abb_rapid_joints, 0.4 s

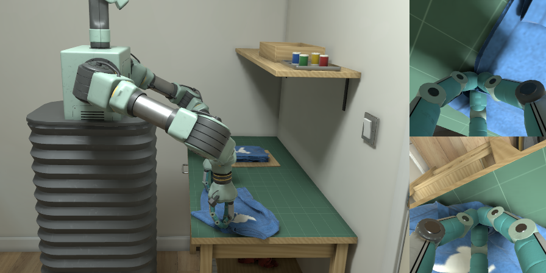R joints 74 34 -112 107 -139 76 119, 428 -152 34, 7 1 -100, -55 84 -3, 0, tips 0 -5 147, 6 2 148, -8 6 146. L joints 60 36 -94 104 -146 90 17, 421 159 16, 0 0 -100, 88 -48 0, 1, tips 0 7 146, 5 -4 148, -10 -5 146. Torso joints 448. Base. Camera 277 -1345 672, 6 96 -28, 100 -6 3
T_ROB_R: MoveAbsJ [74.4,33.7,-112.2,107.4,-139.3,76.1,118.7], vmax, fine, tool0;
T_ROB_R: g_MoveTo 0.0;
T_ROB_R: Set_thumb [0.0,-5.5,147.3];
T_ROB_R: Set_index [6.4,2.4,148.2];
T_ROB_R: Set_middle [-7.5,6.4,145.9];
T_ROB_L: MoveAbsJ [60.5,35.6,-94.2,103.6,-146.0,90.2,17.1], vmax, fine, tool0;
T_ROB_L: g_MoveTo 0.7;
T_ROB_L: Set_thumb [0.0,7.4,146.2];
T_ROB_L: Set_index [5.4,-3.6,147.8];
T_ROB_L: Set_middle [-9.9,-5.2,146.2];
Set_torso [448.3];
Set_base [0.0,0.0,0.0];

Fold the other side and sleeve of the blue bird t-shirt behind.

T_ROB_R: MoveAbsJ [76.3,33.5,-112.0,107.8,-136.6,77.8,117.1], vmax, fine, tool0;
T_ROB_R: g_MoveTo 36.7;
T_ROB_R: Set_thumb [0.0,21.1,128.0];
T_ROB_R: Set_index [-28.3,-16.4,117.1];
T_ROB_R: Set_middle [22.0,-12.8,121.0];
T_ROB_L: MoveAbsJ [62.7,36.4,-93.8,105.6,-144.8,92.2,16.8], vmax, fine, tool0;
T_ROB_L: g_MoveTo 31.5;
T_ROB_L: Set_thumb [0.0,-16.8,129.7];
T_ROB_L: Set_index [-25.9,15.3,117.7];
T_ROB_L: Set_middle [21.8,12.6,120.7];
